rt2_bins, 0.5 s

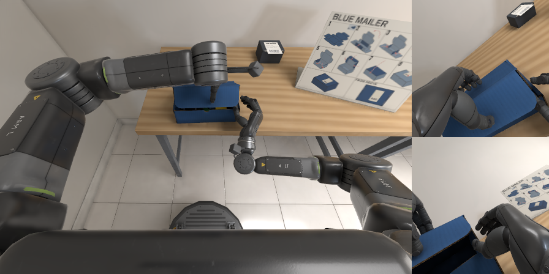R 481 -125 966, 92 40 2, 32 -77 56, 17, tips 14 30 124, 21 64 125, 4 62 124, -12 62 121, -28 65 110. L 500 -24 1013, 19 0 -98, -98 0 -19, 72, tips 15 -3 124, 21 -90 125, 4 -90 125, -13 -90 122, -27 -89 109. Base. Head 0 55. Camera 88 -1 1356, 53 0 -85, 0 -100 0

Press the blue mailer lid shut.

0 119 80 138 57 169 145 170 128 124 128 128 132 128 128 134 128 127 133 128 128 132 128 128 127 128 128 128 128 65 127 128 129 128 128 128 128 128 128 128 128 128 128 128 128 128 128 128 128 128
